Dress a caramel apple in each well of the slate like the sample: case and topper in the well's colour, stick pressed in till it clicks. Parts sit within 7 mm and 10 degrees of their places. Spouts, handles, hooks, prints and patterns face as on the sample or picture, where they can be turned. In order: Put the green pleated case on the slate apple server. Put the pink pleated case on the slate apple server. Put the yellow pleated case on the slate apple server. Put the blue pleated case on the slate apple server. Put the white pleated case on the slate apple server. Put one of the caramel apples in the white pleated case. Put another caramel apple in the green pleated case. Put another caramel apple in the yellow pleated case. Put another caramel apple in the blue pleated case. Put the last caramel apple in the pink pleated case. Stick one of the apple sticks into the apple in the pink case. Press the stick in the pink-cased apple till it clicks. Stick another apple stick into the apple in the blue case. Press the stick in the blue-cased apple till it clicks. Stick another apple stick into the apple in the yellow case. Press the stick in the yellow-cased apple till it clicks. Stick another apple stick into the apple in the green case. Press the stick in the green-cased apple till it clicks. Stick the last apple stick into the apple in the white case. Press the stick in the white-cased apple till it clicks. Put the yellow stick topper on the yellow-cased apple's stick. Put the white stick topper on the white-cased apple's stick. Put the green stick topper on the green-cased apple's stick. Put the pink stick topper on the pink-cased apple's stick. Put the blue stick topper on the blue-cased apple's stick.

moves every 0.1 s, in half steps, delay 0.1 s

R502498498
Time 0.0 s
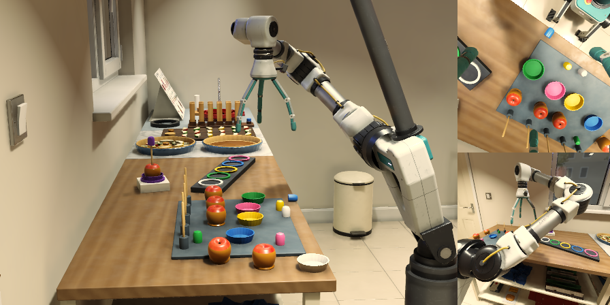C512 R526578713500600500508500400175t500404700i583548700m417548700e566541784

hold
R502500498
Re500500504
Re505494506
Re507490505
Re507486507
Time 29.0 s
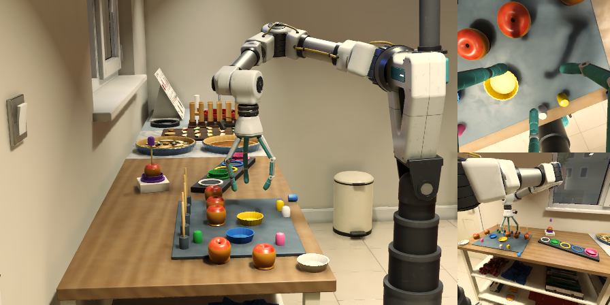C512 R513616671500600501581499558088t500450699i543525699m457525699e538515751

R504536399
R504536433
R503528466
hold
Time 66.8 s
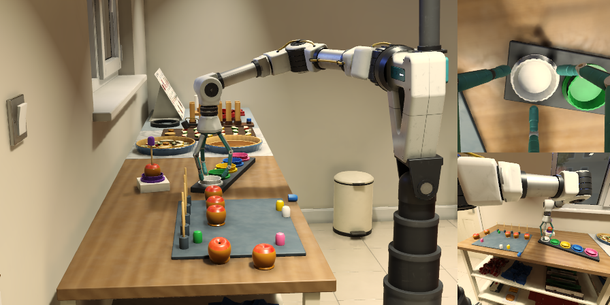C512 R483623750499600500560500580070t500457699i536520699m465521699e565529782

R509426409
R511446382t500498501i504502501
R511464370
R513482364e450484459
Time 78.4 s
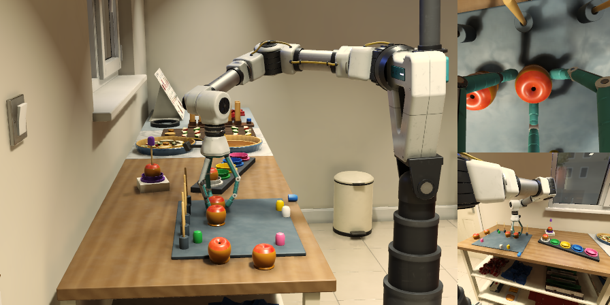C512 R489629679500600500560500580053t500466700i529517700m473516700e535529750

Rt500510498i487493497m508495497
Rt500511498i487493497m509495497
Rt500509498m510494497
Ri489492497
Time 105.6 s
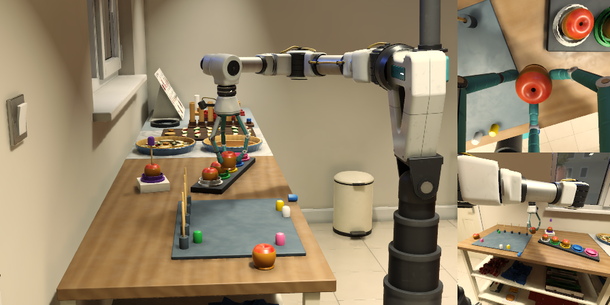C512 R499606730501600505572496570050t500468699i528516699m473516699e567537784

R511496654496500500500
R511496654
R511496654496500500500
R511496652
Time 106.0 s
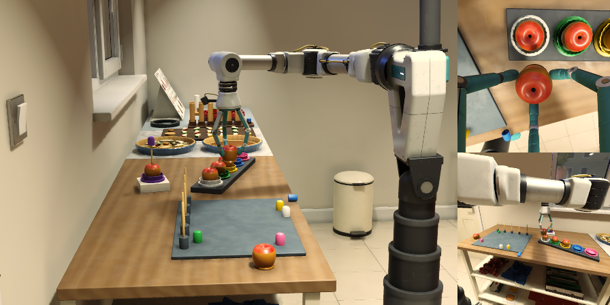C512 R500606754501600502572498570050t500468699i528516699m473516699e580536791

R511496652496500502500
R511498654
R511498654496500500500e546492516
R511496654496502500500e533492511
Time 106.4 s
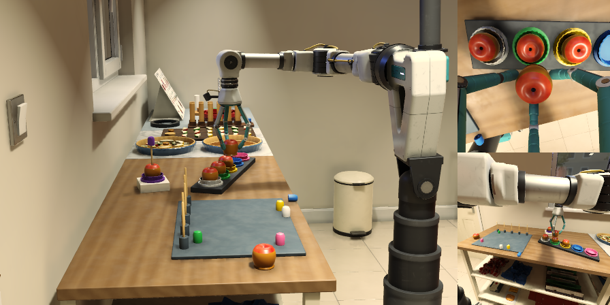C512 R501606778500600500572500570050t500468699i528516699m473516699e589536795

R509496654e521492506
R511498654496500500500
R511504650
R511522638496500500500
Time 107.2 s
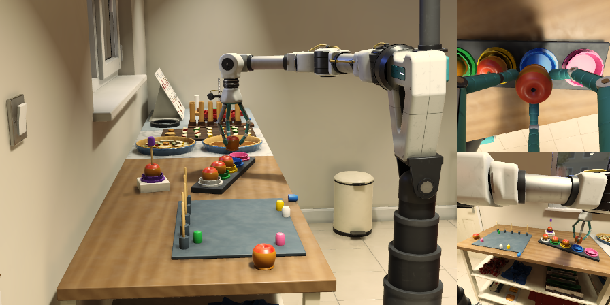C512 R503614817501600495572503570050t500468699i528516699m473516699e589537795

hold
R504504498
hold
hold
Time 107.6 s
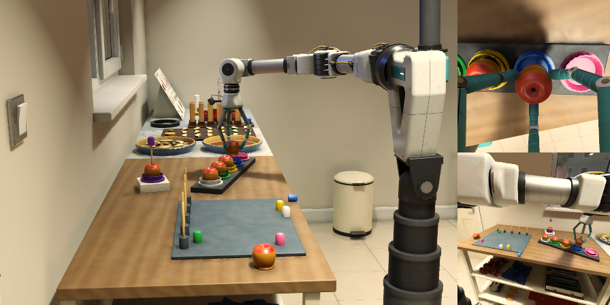C512 R503617818500600495572504570050t500468699i528516699m473516699e590537795

hold
Ri491492498m511495497
hold
hold
R504494496i489494497
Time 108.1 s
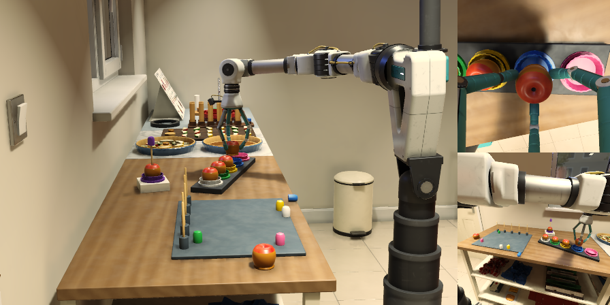C512 R503617818500600495572503569050t500468699i529515699m474516699e590537795

Rm509493498
hold
hold
hold
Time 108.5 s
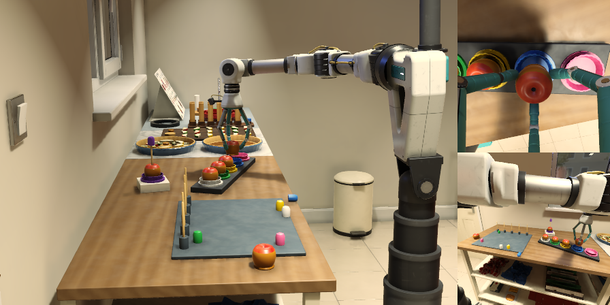C512 R503617818500600495572503569050t500468699i528516699m473516699e590537795

R502508496
R502520496
R502536496
R502542496
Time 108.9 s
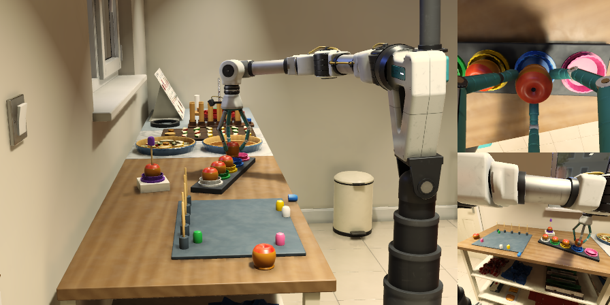C512 R503619818500600495572503569050t500468699i528516699m473516699e590538795

R502538498
R502530498t500506499i492495498m508495498
R502518498t500502500i497498500m503498500
R502508496t500499500i501500500m499500500
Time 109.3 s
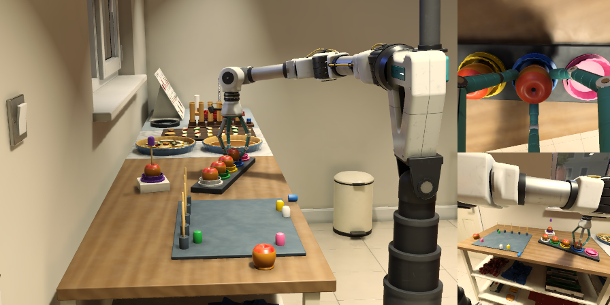C512 R503625818500600495572503569051t500468699i528516699m473516699e589540794

Rt500499500i501501500m499501500
Rt500498500i501501500m498501500
Rt500498500i502501500m498501500
Rt500495500i504502500m495503500
Rt500494500i505503500m494503500
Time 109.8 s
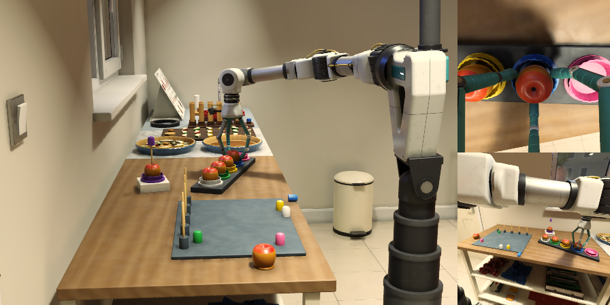C512 R503626818500600495572503569057t500465699i531518700m471517700e589540794

Rt500496500
hold
hold
hold
R502478498
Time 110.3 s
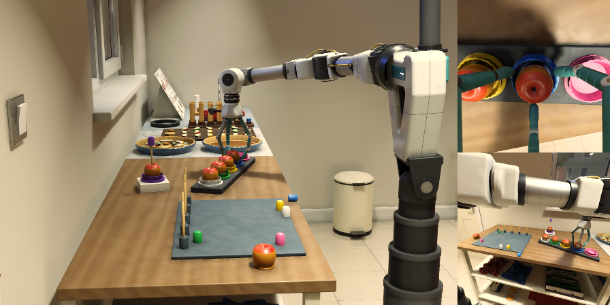C512 R503626818500600495572503569067t500460699i535520700m465520700e589540794

R503458494t500497500i502501500m497501500
R504432476m497502500
R505418451i502501500
R508426415t500499500
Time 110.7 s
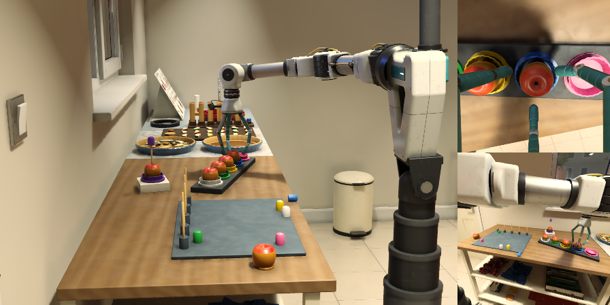C512 R503618815500600495572504570073t500457699i537521700m463522699e591538795

R511442384
R510460360
R514472352
R513482346
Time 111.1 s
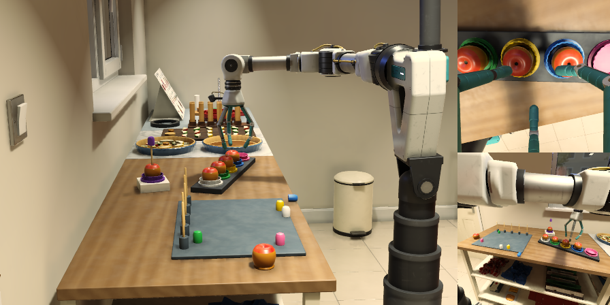C512 R504611796499600496572503570073t500457699i537521700m463522699e595536796

R513488346
R513494344500500498500e482498496
R513496344
R513496344
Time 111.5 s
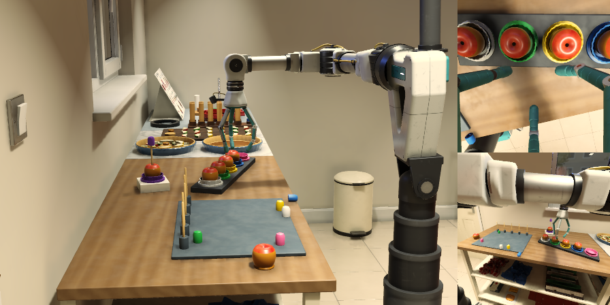C512 R506610772500600496572503569073t500457699i537521700m463522699e593536796

R513496344500500500500
R513496346
R513498346
R513498346
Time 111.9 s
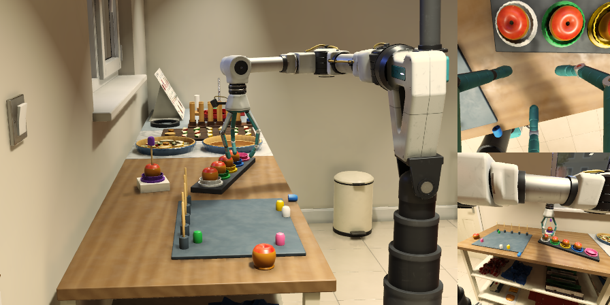C512 R508610749500600497572502569073t500457699i537521700m463522699e586537793

R513498346500500500500e429506469
R513496346
R511496346
R513498346
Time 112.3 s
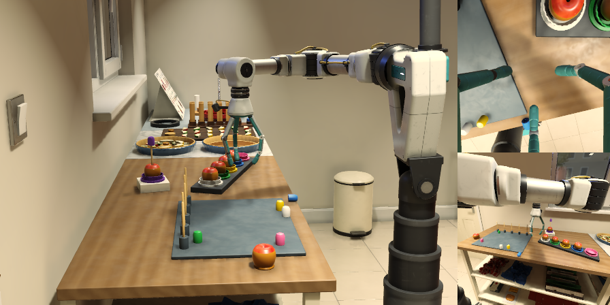C512 R509610725500600497572502569073t500457699i537521700m463522699e574538788

R513498344500500500500
R513498344
R511496344e404508425
R513496346500500500500e406504419
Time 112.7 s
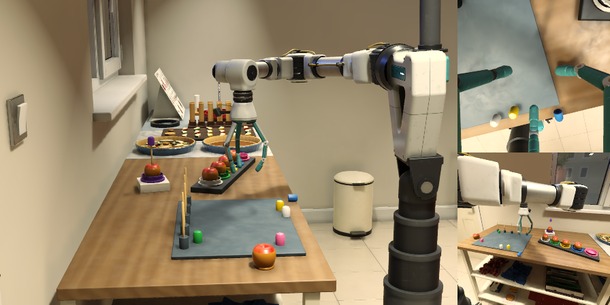C512 R511610701500600497572502569073t500457699i537521700m463522699e558540777

R513496346
R513498346
R513498346502500500500
R513498346
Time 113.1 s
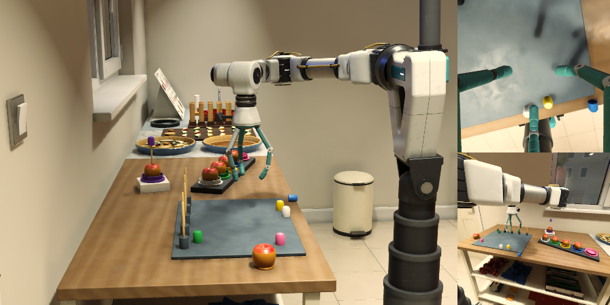C512 R512610677500600498572501569073t500457699i537521700m463522699e543540761

R513498346
R513498344
R513498346
R513498346
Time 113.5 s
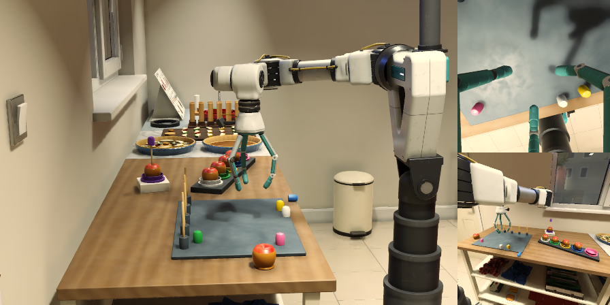C512 R514610653501600499572500569073t500457699i537521700m463522699e531542741

R513498346e456498364
R513498346500500502500
R513498346
R513502346
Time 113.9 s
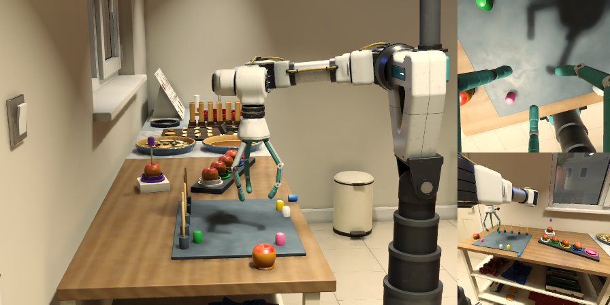C512 R516610630500600499572500569073t500457699i537521700m463522699e524541718

R513508346
R513516346
R513522348500500500500
R512530354
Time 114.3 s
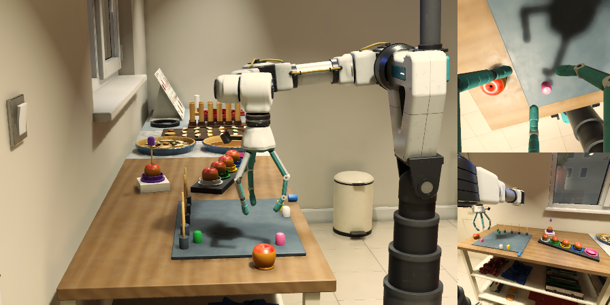C512 R517612606501600500572500569073t500457699i537521700m463522699e524542695

R511536368
R508540401500500502500
R508540435
R505528465
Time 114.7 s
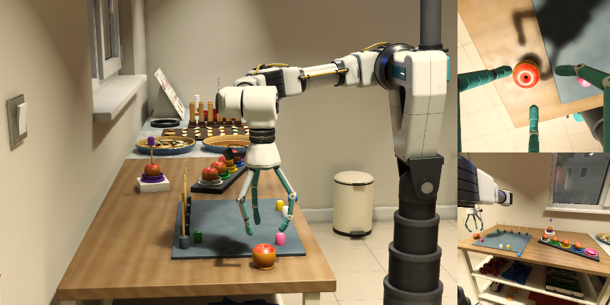C512 R519618589501600501572499569073t500457699i537521700m463522699e527544677

R503516486
hold
hold
R502500500
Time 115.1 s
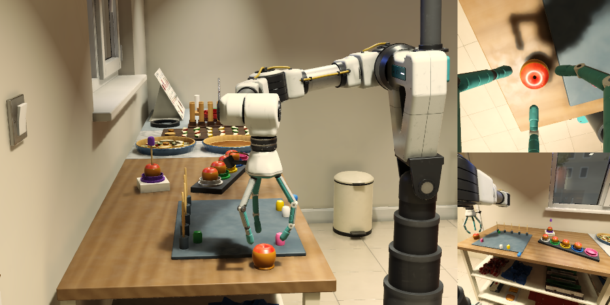C512 R519620587500600500572500569073t500457699i537521700m463522699e528545676

hold
hold
hold
R502500502
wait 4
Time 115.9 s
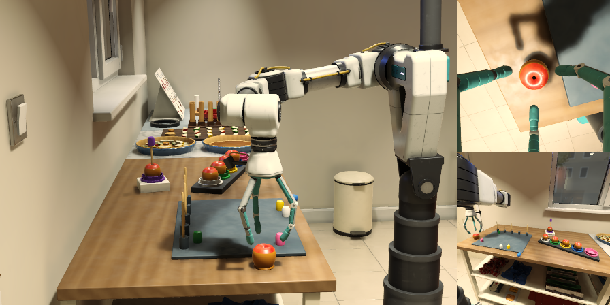C512 R519620587500600500572500569073t500457699i537521700m463522699e528545676

R502512500
R502528502t500503500i497499500m502498500
R504544502t500505500i496498500m504497500
R504552500t500501500i499499500m501499500
R502548500t500505499i493496499m507496499
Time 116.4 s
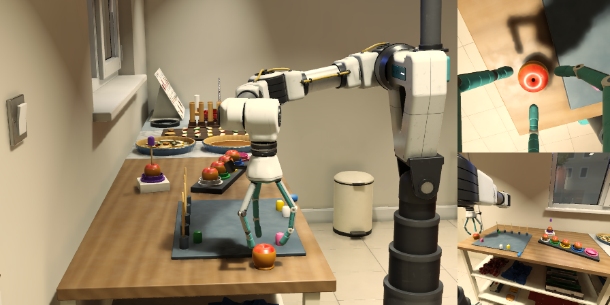C512 R519625587500600500572500569067t500461699i534520700m465520700e528548676

R502542500t500502500i498499500m502499500
R502526500t500504500i496498500m505498500
Rt500499500i502501500m498501500
Rt500499500i502501500m498501500
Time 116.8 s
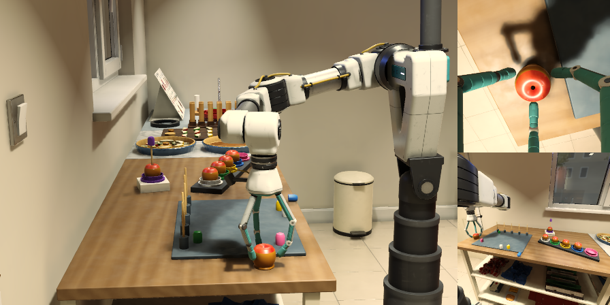C512 R519631588500600500572500569058t500464699i531518699m470518699e529551676

Rt500502500i498499500m502499500
R502500498t500504500i496498500m504498500
Rt500504500i496498500m504498500
Rt500504500i496498500m504498500
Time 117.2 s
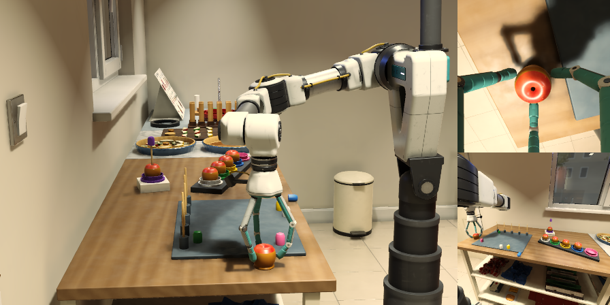C512 R519632587500600500572500569055t500466699i529517699m471517699e529551676

Rt500504500i496497500m504498500
Rt500501500i498498500m502498500
R502498500t500505499i492495498m507495498
Rt500508498i489494497m511494497
hold
Rm510495498
hold
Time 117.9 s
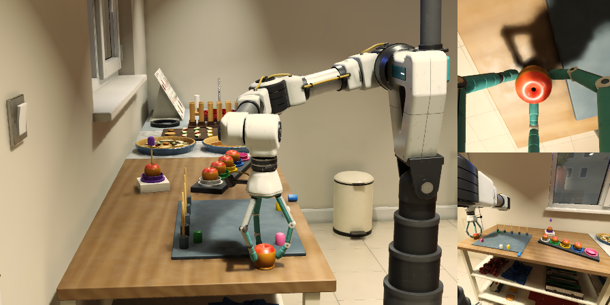C512 R519632587500600500572500569051t500468699i527516699m473516699e529551676

Rm510494498
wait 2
R502480500
R502458500
R502422502
R501396510
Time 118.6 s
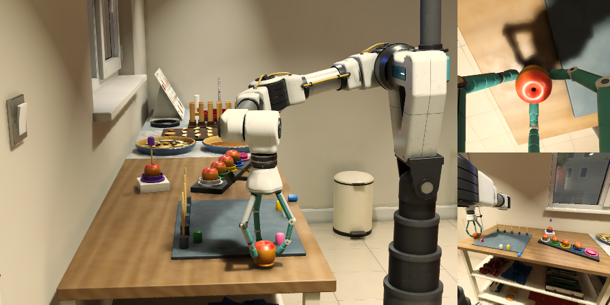C512 R519627588500600500572500569051t500468699i527516699m473516699e528549676

R502384538
R501390570
R500412604
R498436627
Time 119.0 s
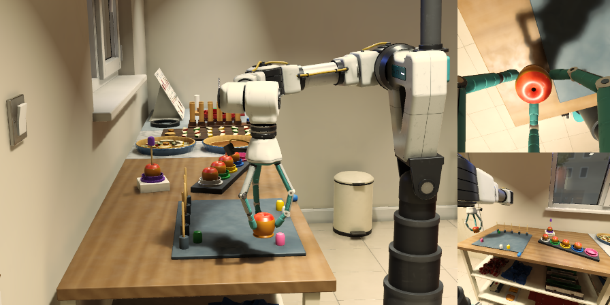C512 R519610596500600500572500569051t500468699i527516699m473516699e525540685

R498458641
R498474647
R497484651
R497492651502502500500
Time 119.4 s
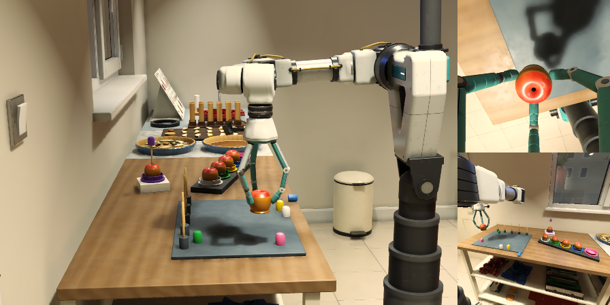C512 R518605618499600499572501569051t500468699i527516699m473516699e523538707

R499496651
R499498649
R499498649
R499498649i491493498
